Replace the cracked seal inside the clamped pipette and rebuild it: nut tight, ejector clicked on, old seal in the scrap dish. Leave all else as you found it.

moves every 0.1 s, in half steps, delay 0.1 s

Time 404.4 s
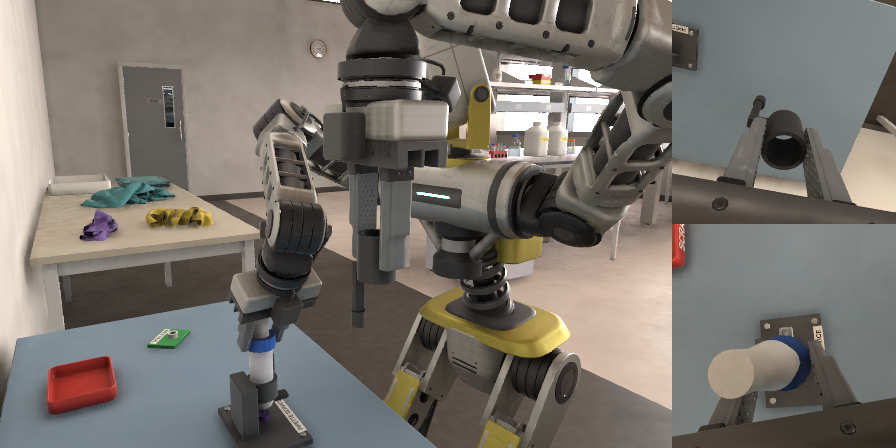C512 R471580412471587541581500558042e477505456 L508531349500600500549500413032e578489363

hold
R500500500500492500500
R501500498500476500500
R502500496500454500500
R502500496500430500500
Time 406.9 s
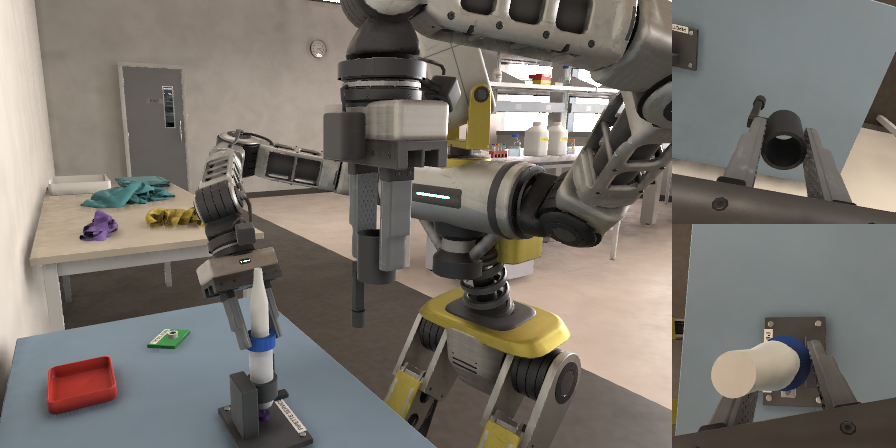C512 R473579410539586469437500422042e447521497 L508531349500600500549500413032e578489363

R501502503500386500500e522526405
R501502503499384502500
R498502504499384502500
R498502504499384502500
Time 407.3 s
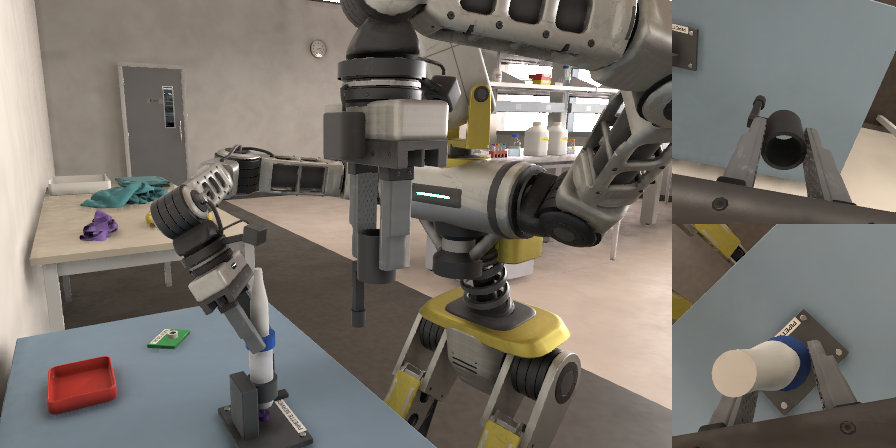C512 R473579411550586508516500401042e454526476 L508531349500600500549500413032e578489363

R497500501499398502500
R498500499499420502500
R498500499499450502500
R499500497499478502500
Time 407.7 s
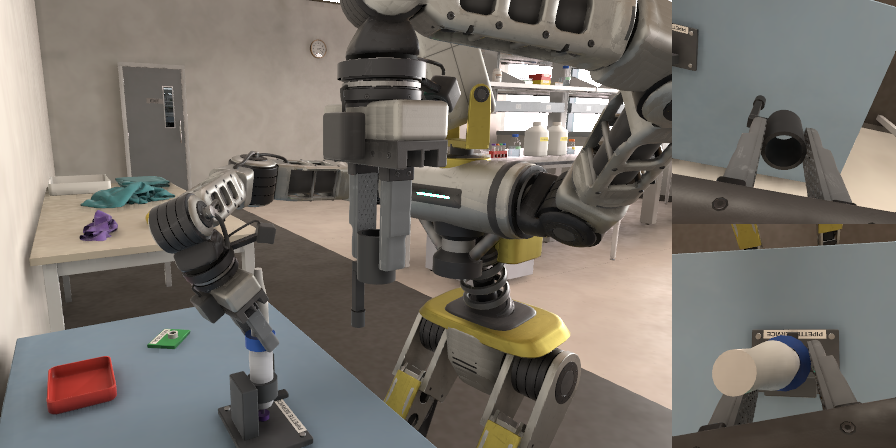C512 R473579412534586537574500433042e463527463 L508531349500600500549500413032e578489363

hold
hold
R499500497499502502514
R499502497499514502500
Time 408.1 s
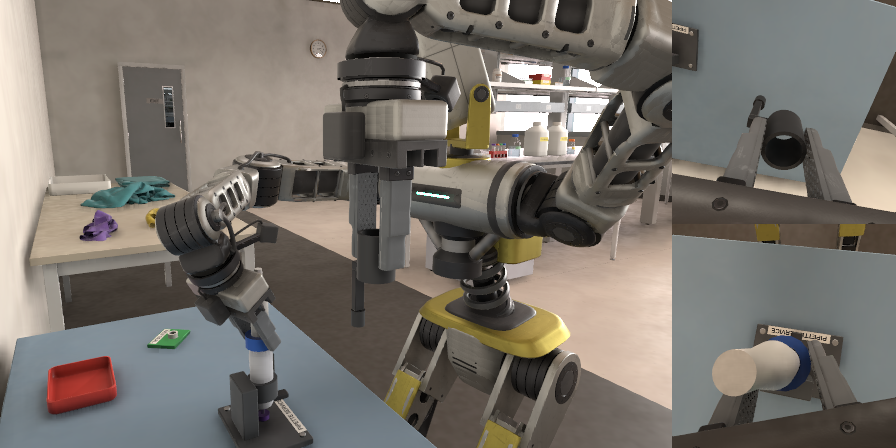C512 R473579412532586539577500437044e463527462 L508531349500600500549500413032e578489363

R501502498499530502500e485496520
R501500498500556500500
R501498498500580500500
R499500497500598500500e450494583
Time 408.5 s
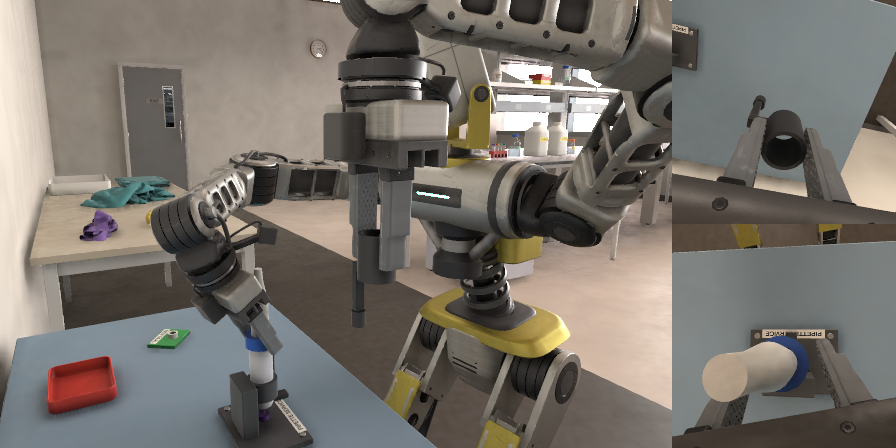C512 R473579411542587528555500416056e458527470 L508531349500600500549500413032e578489363

R499500497500608500500
R499500497500612500500
R500500496500612500500
R500500496500612500500e481464592
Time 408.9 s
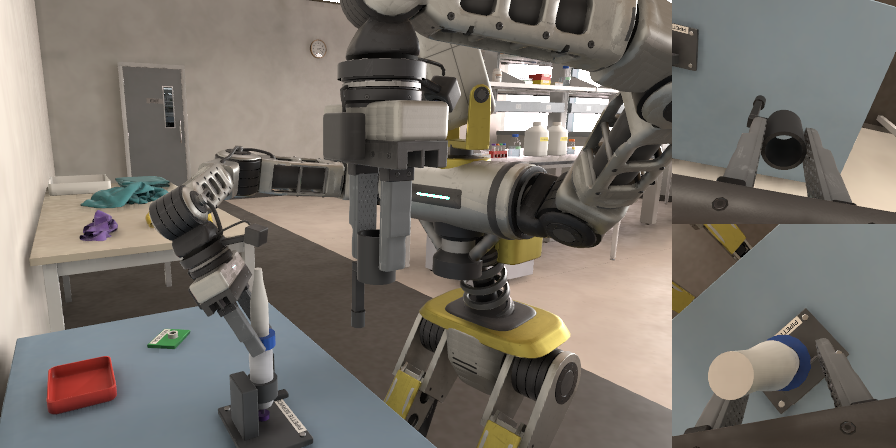C512 R473579411548587490479500402056e448524491 L508531349500600500549500413032e578489363

R499500497500608500500
R499498497498596499500e503440552
R499498497499586497500
R499498497501580498500
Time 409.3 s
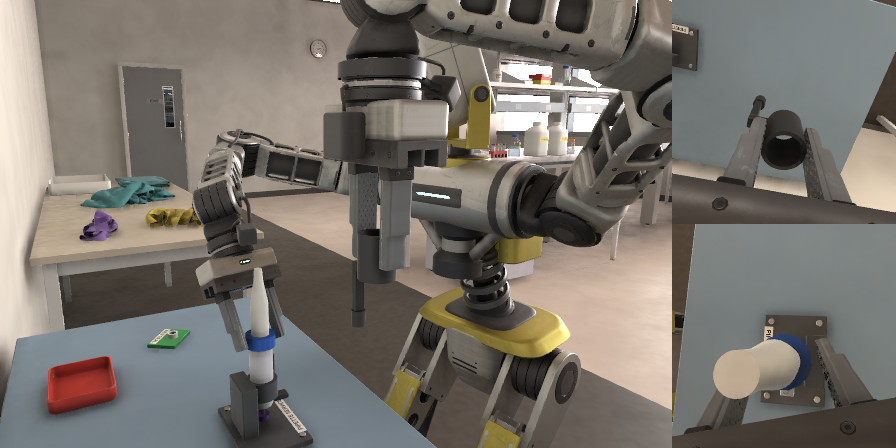C512 R473579410528587459418499443056e448512503 L508531349500600500549500413032e578489363

R498500499500574500500
R498500499500568500500e535426476
R498500499501566498500
R498500499501566498500e525464467
